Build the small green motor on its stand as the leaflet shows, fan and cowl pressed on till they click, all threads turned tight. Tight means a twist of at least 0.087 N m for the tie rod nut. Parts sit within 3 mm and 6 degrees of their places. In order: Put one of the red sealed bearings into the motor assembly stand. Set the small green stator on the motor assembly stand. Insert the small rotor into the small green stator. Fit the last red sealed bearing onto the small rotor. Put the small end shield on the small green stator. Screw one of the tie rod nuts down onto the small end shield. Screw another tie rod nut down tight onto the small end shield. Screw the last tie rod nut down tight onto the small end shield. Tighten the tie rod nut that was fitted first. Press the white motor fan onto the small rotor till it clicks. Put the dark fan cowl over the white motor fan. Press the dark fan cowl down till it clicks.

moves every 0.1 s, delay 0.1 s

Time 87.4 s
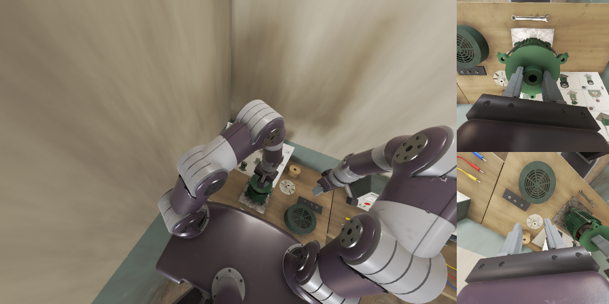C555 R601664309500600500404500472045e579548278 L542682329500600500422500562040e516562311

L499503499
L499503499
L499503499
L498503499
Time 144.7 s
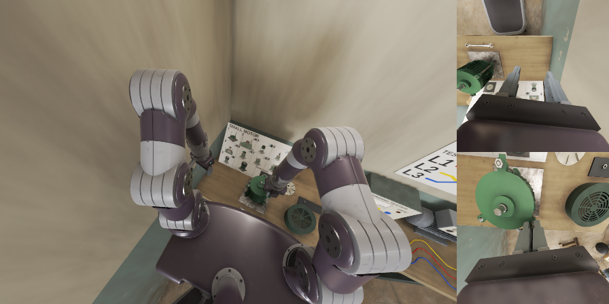C555 R551689314500600500597500475009e552564296 L471665337500600500422500562051e470543311

R500504499
R500504498
R500503498
R500502499
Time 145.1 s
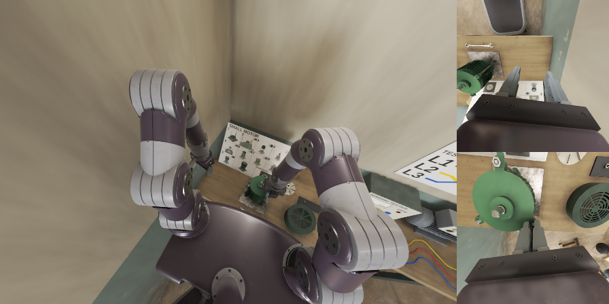C555 R551691314500600500597500475009e552566297 L471665337500600500422500562051e470543311

R500499499
hold
hold
hold
hold
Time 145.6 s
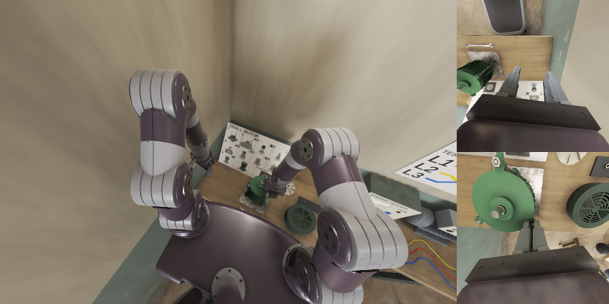C555 R551691314500600500597500475009e552566297 L471665337500600500422500562051e469543311

hold
R500499498500524500504
R500499498500548500500
R500499498500556500500
R501499498500556500500
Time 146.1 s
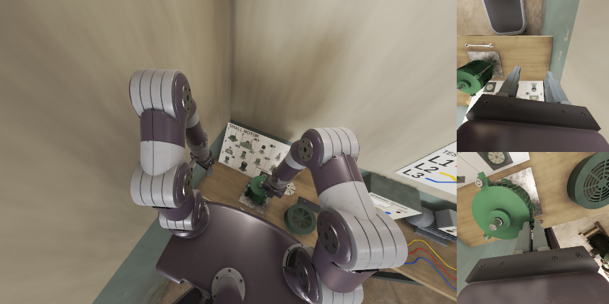C555 R551691314500600500575500434009e552566297 L471665337500600500422500562051e470543311

R501499498500557501500
R501499498500557501500
R501499498500557500500
R501499498500557500500
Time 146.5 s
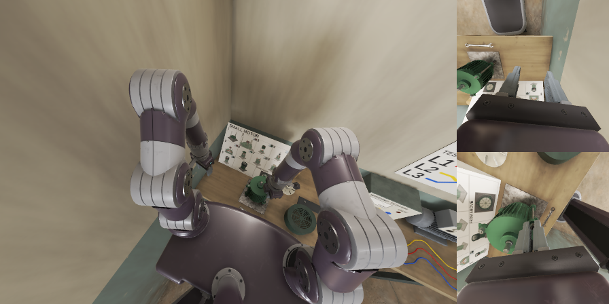C555 R551691314500600500498500400009e552566297 L471665337500600500422500562051e470543311

R501499498499556500500
R501499497499557500500
R501499497500557500500
R501499497500557500500
